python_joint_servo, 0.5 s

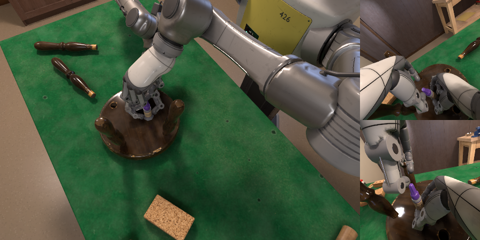R joints 69 53 -58 123 -139 59 -60, 572 16 41, 13 75 -65, 99 -17 0, 12, tips 16 31 122, 18 71 124, 7 47 80, -11 43 71. L joints 110 47 -85 126 74 -86 109, 571 10 135, 0 0 -100, -99 -11 0, 20, tips 16 -26 122, 17 -76 124, 7 -47 80, -11 -43 72. Torso joints 579. Camera 698 327 640, -29 -37 -88, -83 56 4
right.servo_j([1.201, 0.932, -1.010, 2.150, -2.417, 1.034, -1.055])
right.gripper.move(0.012)
right.move_thumb(0.016, 0.031, 0.122)
right.move_index(0.018, 0.071, 0.124)
right.move_middle(0.007, 0.047, 0.080)
right.move_ring(-0.011, 0.043, 0.071)
left.servo_j([1.918, 0.828, -1.483, 2.196, 1.300, -1.495, 1.911])
left.gripper.move(0.020)
left.move_thumb(0.016, -0.026, 0.122)
left.move_index(0.017, -0.076, 0.124)
left.move_middle(0.007, -0.047, 0.080)
left.move_ring(-0.011, -0.043, 0.072)
torso.move(0.579)

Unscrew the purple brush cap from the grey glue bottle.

right.servo_j([1.196, 0.934, -1.006, 2.156, -2.420, 1.033, -1.048])
right.gripper.move(0.000)
right.move_thumb(0.018, 0.037, 0.122)
right.move_index(0.019, 0.064, 0.124)
left.servo_j([1.918, 0.829, -1.483, 2.196, 1.301, -1.495, 1.911])
